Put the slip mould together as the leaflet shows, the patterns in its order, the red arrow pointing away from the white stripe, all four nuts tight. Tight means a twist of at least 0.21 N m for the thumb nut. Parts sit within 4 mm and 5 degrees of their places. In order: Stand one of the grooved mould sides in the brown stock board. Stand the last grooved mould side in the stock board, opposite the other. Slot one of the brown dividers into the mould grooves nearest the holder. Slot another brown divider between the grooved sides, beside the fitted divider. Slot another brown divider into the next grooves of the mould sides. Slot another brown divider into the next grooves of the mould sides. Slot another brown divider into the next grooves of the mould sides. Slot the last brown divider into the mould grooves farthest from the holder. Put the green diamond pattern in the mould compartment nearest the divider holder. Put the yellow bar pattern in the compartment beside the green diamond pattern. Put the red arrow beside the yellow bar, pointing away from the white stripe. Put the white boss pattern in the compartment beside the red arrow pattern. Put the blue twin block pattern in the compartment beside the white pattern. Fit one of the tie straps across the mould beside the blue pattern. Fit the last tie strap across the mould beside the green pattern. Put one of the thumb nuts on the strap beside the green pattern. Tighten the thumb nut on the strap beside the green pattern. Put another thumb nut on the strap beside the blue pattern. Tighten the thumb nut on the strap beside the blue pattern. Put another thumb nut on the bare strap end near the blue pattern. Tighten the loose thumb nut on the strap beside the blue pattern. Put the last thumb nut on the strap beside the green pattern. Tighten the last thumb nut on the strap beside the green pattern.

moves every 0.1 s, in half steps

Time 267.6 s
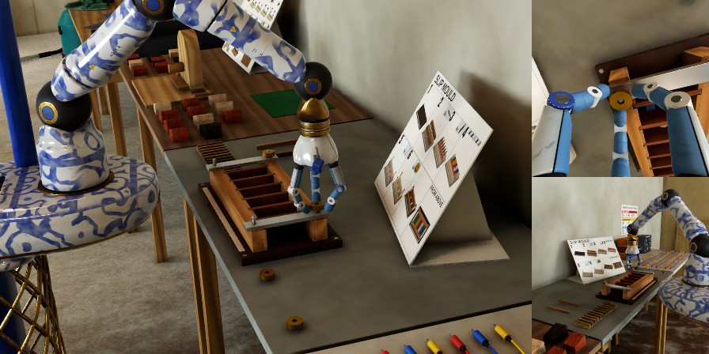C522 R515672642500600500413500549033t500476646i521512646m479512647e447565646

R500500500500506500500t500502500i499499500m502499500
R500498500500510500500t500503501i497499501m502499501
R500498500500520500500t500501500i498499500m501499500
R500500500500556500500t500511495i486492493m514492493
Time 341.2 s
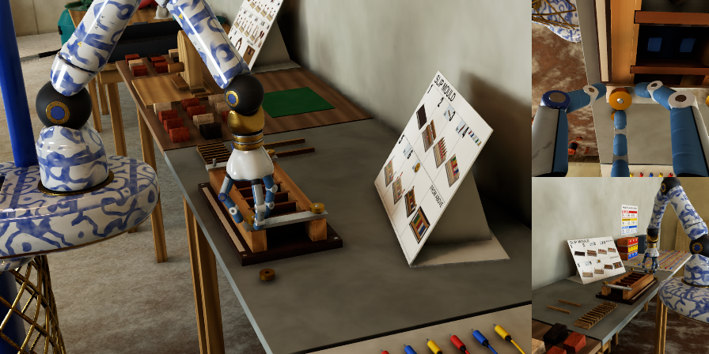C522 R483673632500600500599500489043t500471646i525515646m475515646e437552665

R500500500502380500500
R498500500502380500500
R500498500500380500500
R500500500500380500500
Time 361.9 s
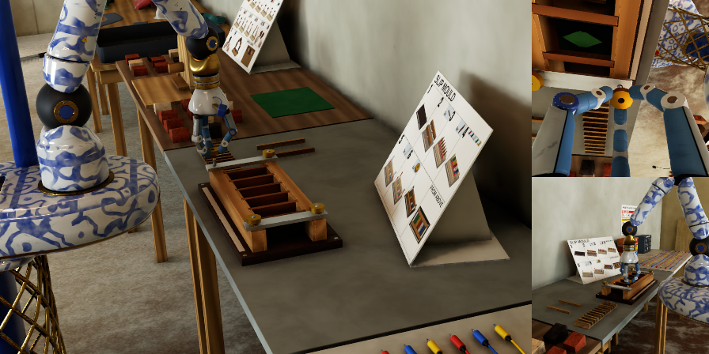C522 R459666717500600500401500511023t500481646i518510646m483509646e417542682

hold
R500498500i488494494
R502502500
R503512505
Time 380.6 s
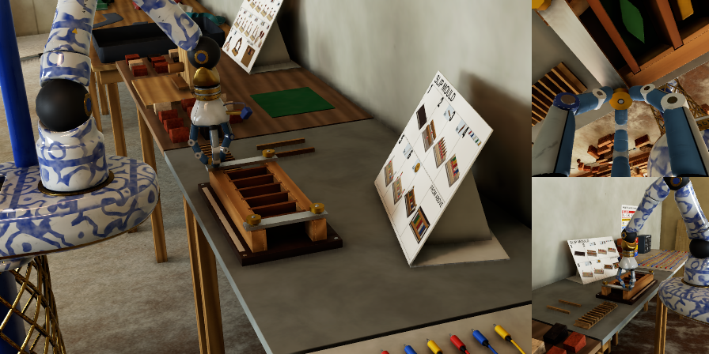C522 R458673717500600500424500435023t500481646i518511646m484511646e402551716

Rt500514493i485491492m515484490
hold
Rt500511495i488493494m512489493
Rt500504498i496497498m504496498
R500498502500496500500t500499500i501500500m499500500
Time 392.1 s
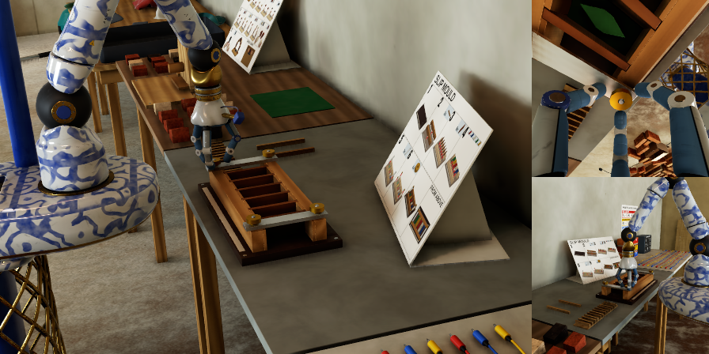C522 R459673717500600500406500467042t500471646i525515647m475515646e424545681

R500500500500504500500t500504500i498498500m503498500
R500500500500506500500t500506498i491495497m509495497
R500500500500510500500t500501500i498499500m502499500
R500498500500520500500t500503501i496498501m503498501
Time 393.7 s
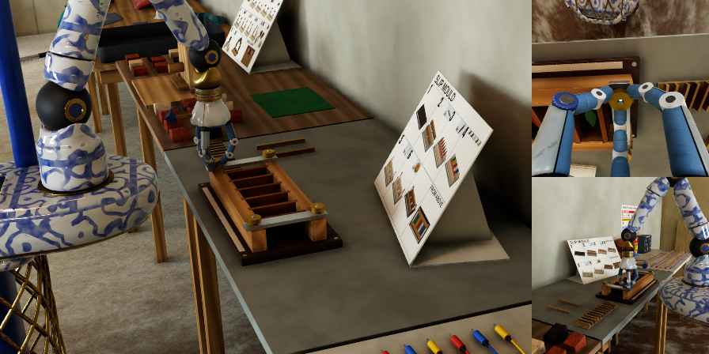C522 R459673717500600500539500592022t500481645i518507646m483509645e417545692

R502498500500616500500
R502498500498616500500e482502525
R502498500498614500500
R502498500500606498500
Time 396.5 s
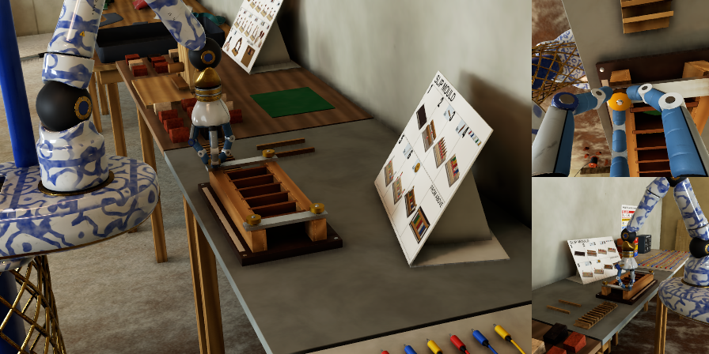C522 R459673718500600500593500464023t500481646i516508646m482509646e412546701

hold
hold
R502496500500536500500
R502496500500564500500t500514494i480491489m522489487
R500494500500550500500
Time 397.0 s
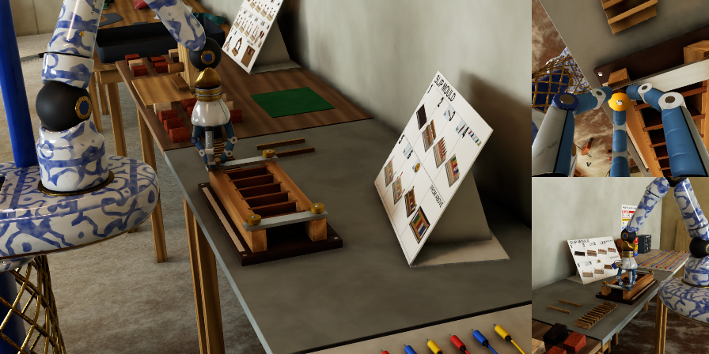C522 R459673718500600500580500440023t500481646i517508646m482509646e411546702

R500494500500520498500
Rt500513493i480492489m521488487
Rt500512494i480493490m520488488
R502496500500506500500i481494490m519488488
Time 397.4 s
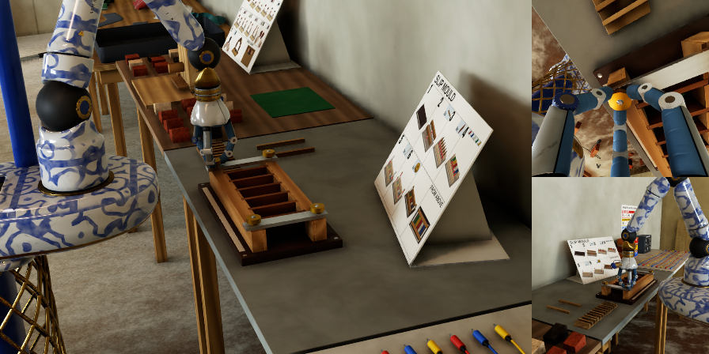C522 R459673718500600500577500437023t500481646i517507646m483510646e410546702

R502496500500534500500
R502496500500560500500
R502496500500548500500
hold
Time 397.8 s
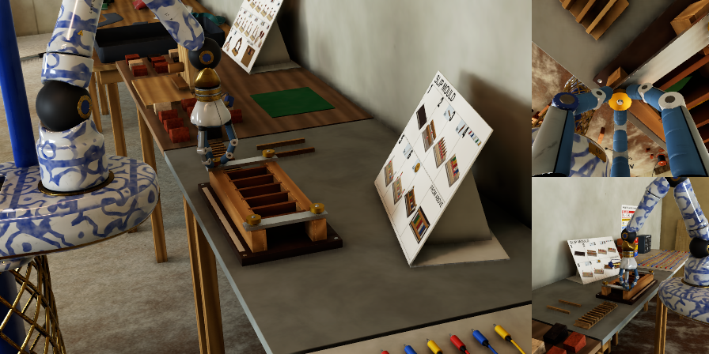C522 R459673717500600500555500416023t500481646i518507646m483510646e410547704

R500496500500504500500
Ri480495490m518486488
R502496500500504500500
R502496500500522500500
R500496500500538500500e488502514
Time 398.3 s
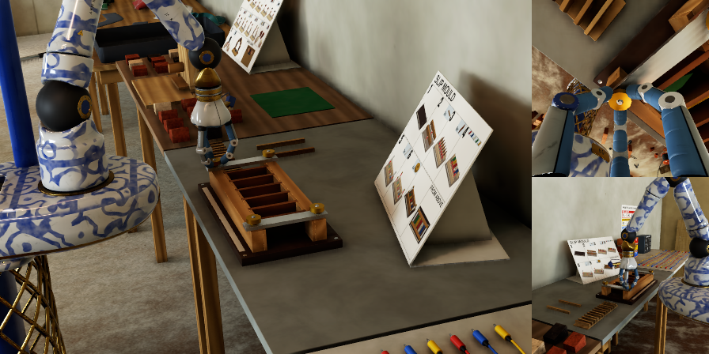C522 R459673717500600500552500415023t500481646i518507646m483510646e409547704

R500496500500530500500
Ri479496490m518485488
R502496500500504500500
hold
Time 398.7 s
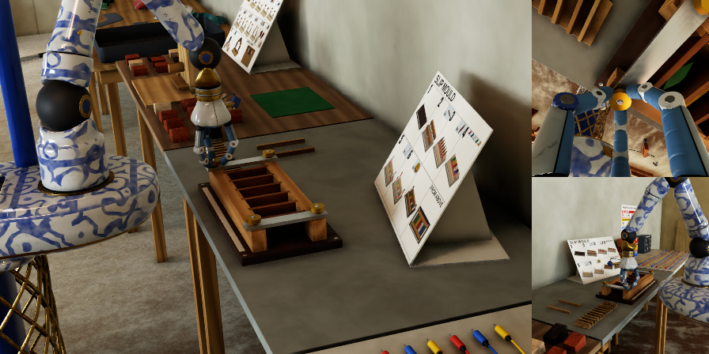C522 R459673717500600500538500407023t500481646i518507646m483510646e408547706

R500496500500506500500
R500496500500530500500
R500496500500552500500t500511495i479498490m518484487
R500496500500540498500
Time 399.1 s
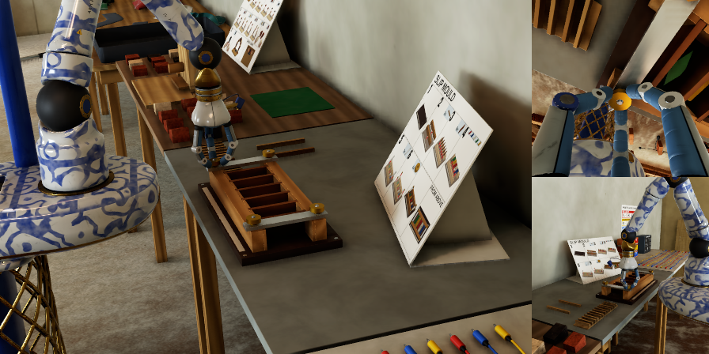C522 R459673717500600500519501402023t500481646i518507646m483511646e408548708

R500496502500518498500m517482487
hold
hold
R502496502500528500500t500512494i482493490m516480486
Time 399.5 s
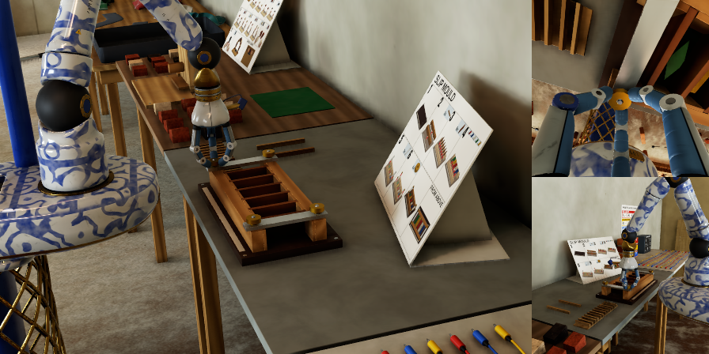C522 R459673717500600501512500401023t500481646i515511646m484512646e407548708

R502496502500554500500
R502496502500544500500
Rt500514493i482492490m517478485
hold
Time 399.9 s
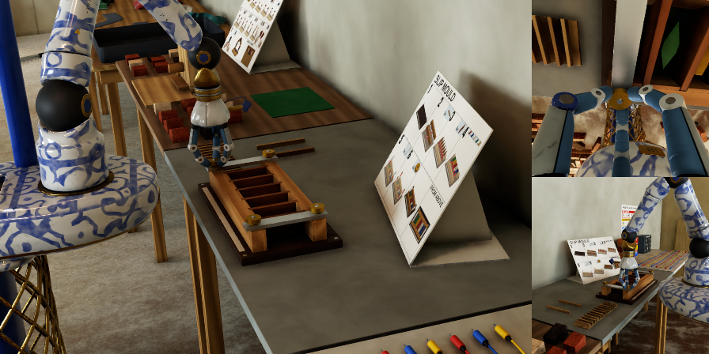C522 R459673717500600500486500401023t500480646i515510645m484512646e406548710

Rt500515493i481492490m517476484
Rt500512495i485494493m516484489
Rt500504498i495498498m505493497
R502496502500498500500t500499500i500501500m499500500
R502498502500490500500t500498500i501500500
R500498500500476500500t500498500i501501499m498499499
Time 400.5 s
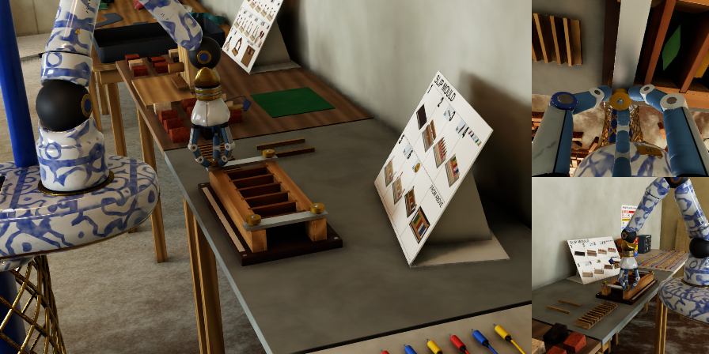C522 R459673717500600500491500400027t500479646i517511646m483515646e406548709

R498500498500442500500t500497500i502500499m498499499
R496500497500408500500t500494500i506503500m495501500
R496500497500390502500t500493500i510505500m492502500
R497500495500386502500t500494501i508504501m493502501
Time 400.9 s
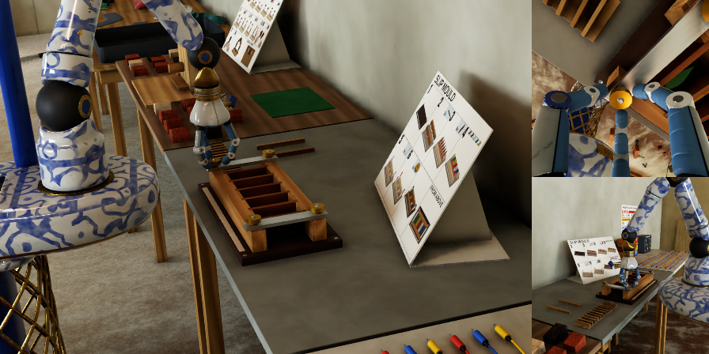C522 R458673717500600500555500417040t500472646i524514646m477515646e409547705

R501500496500386500500i504502501
R501500496500394500500t500498500
R500500498500432500500m499500500
hold
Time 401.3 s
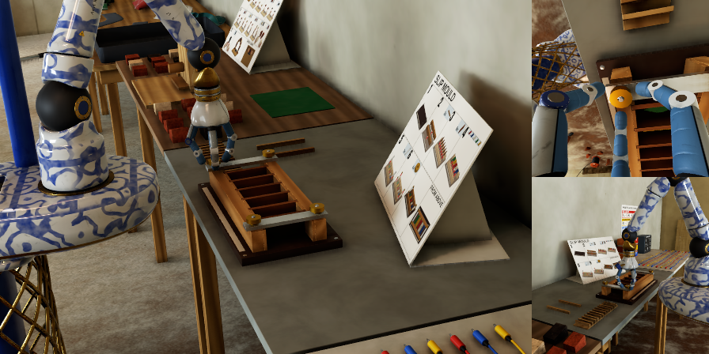C522 R459673716500600500593500464046t500469646i527515647m474516647e412545700

hold
hold
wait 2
R500502500
hold
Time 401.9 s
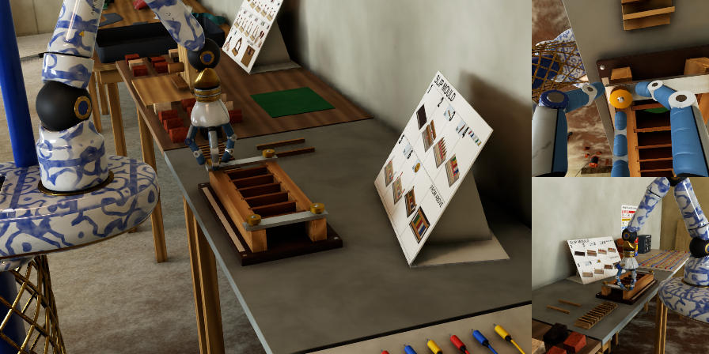C522 R459673717500600500593500463046t500469646i526515647m474516646e412545700

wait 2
Rt500504500i496497500m504497500
hold
Rt500504500i496497500m504497500
R500500500500502500500t500504500i496498500m504497500
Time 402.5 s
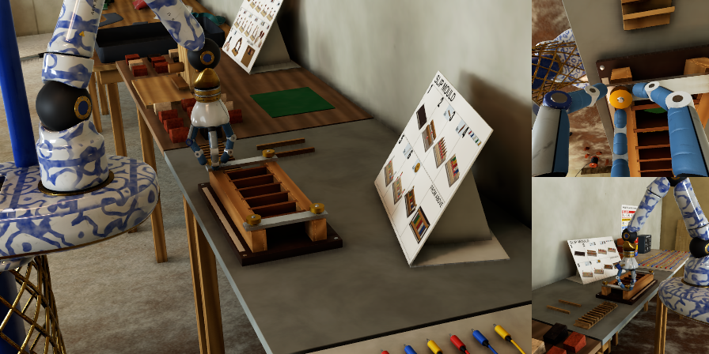C522 R459673717500600500593500463038t500473646i523513647m477514646e412545700

Rt500504500i496498500m504498500
R500500500500502500500t500504500i496498500m504498500
R500500500500502500500t500504500i495498500m504498500
R498500500500504500500t500504500i499500500m504498500
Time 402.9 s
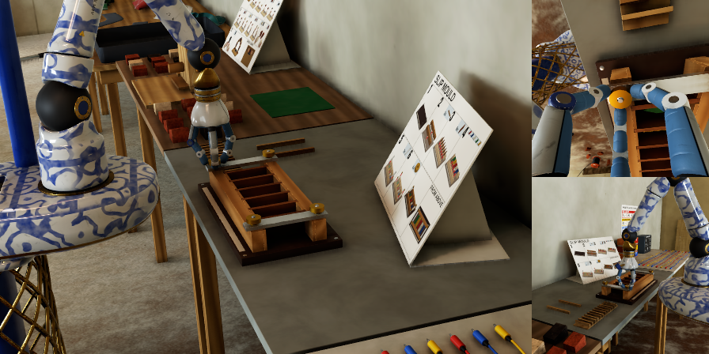C522 R459673717500600500592500462029t500477647i520511647m482511647e412545700

R498502498500508500500t500499500m504498500
R500502498500518502500i500500499m504497500
R500502500500548502500m504497500
R498500502500572500500t500505499i494497498m505497498
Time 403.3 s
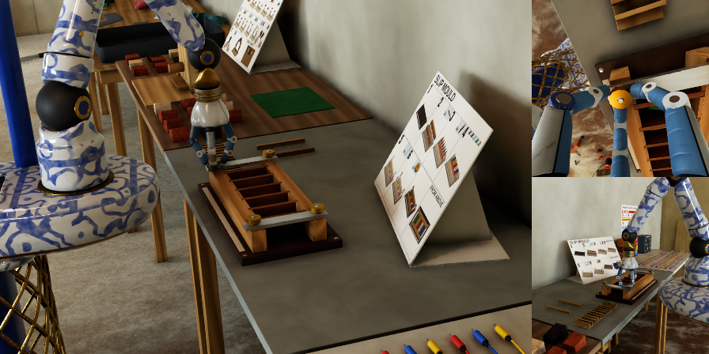C522 R459673717500600500584500446027t500476647i521511646m485509647e411546701

R496500501500554500500t500514494i483491492m516491490
R498500502500522500500t500522489i473485484m525484481
Rt500522488i470484481m527480478
hold
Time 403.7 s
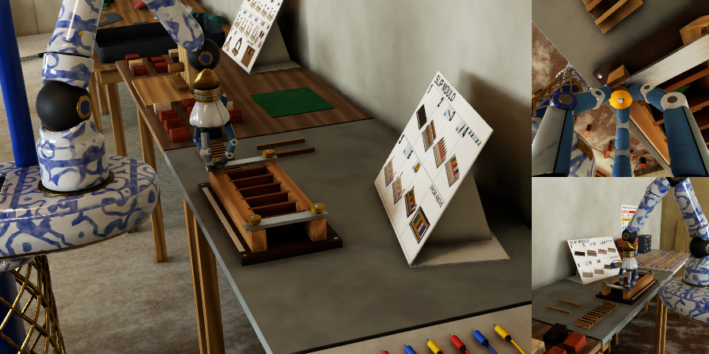C522 R458673717500600500569500428022t500480645i518510646m488512646e410546702

R500498502500506500500m526479478e495502507
R498498502500530500500e492502513
R497498504500550500500i472485481
R497498504500540500500i470487481m524477479
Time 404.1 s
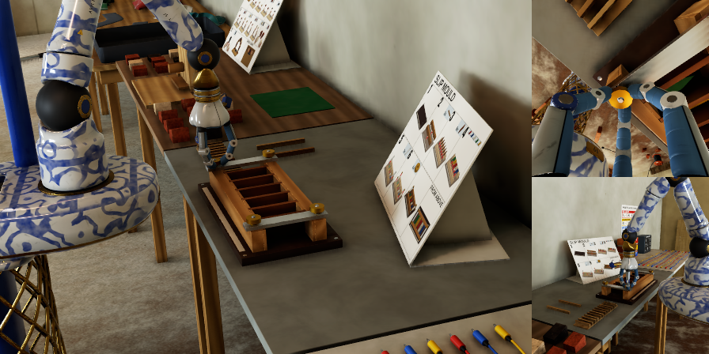C522 R458673717500600500554500416022t500480645i520507646m491514646e409547705

Rm521475480
R500498502i468490481m519474481
R500498502502502500500
Ri467491481m518473481
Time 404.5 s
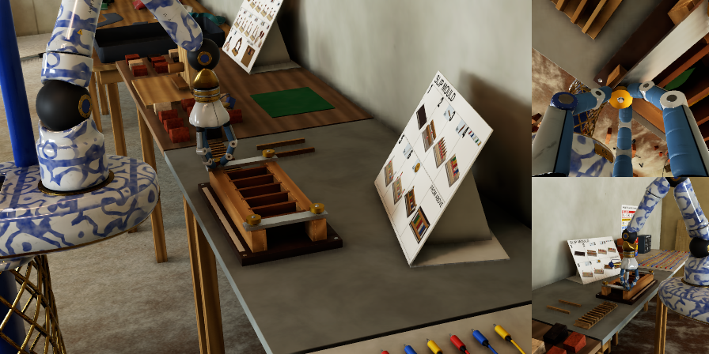C522 R458673717500600500549500413022t500480645i520507646m491514645e409547705

hold
Rt500517492i476490487m517480485
Rt500506498i491498497m506493497
Rt500499500i501500500m499500500
Rt500499500i500501500m499500500
Rt500498500i501501500m498500500
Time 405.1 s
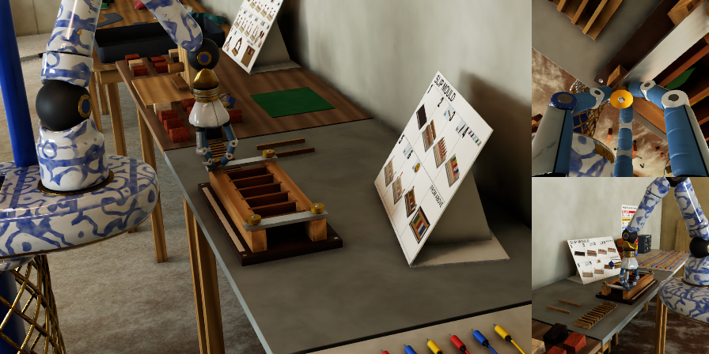C522 R458673717500600500548500412027t500479646i522508646m490516646e409546705

Rt500498500m498499500
Rt500494500i504503500m493501500
Rt500489500i509508500m483505499
Rt500491500i508508500m481502499
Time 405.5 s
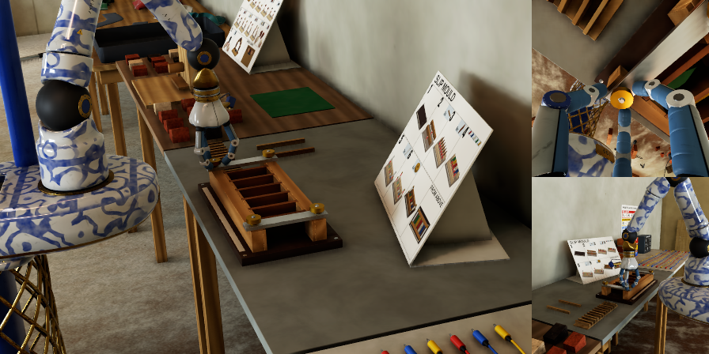C522 R458673717500600501548501412043t500470646i527513646m479518646e409546705

Ri504506500m488500500
Rm496498501
hold
Rt500500501
hold
R500498500i499500500
hold
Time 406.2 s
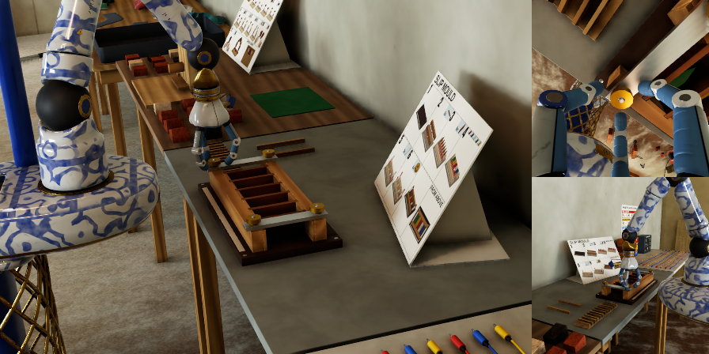C522 R458673717500600500548501412051t500467647i529517646m472517646e409546705

hold
hold
R500478498i499499500m500499500
R504456490
R510448465
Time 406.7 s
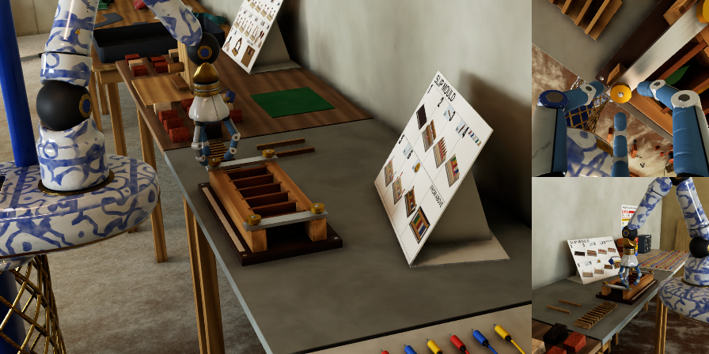C522 R458668716500600501548501412050t500467647i528516646m472516646e406544701

R519456436
R527474409
R532494392
R535504384
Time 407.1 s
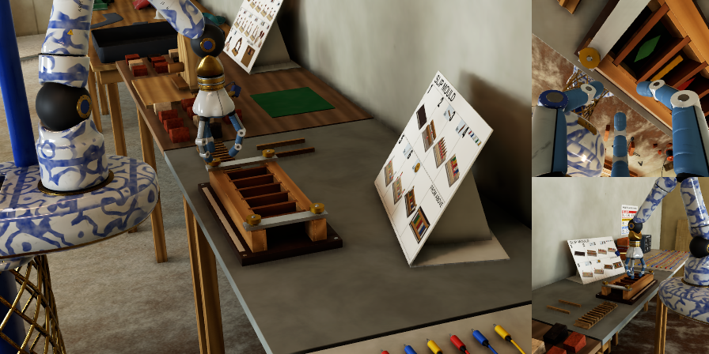C522 R463662699500600501548501412049t500467647i528516646m472516646e407541692

R536504382
R536504382
R536504382
R538504383
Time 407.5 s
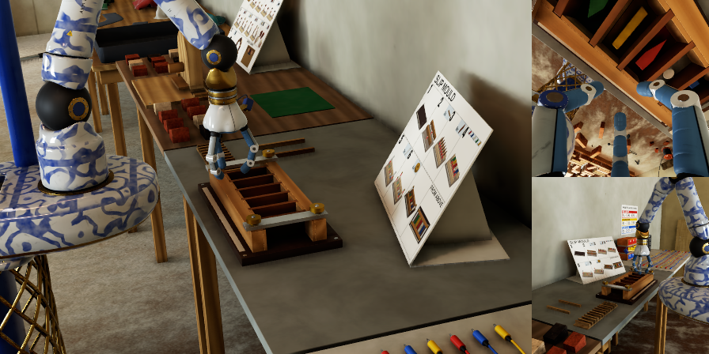C522 R471663674500600501548501412049t500467647i528516646m472516646e415542687

R536504382e555520487
R536504382
R535504384
R534504392
